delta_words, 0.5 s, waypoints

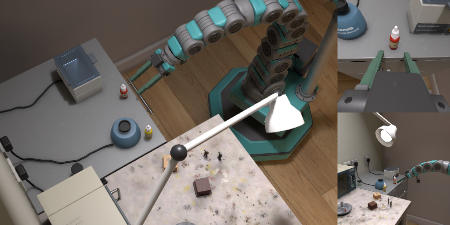R -77 1603 956, -71 62 -34, -44 0 90, 44. Camera 2403, 1 88 47, 100 -2 0

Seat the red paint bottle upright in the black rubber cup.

R left 46 down 9 near 24 tipaway 0
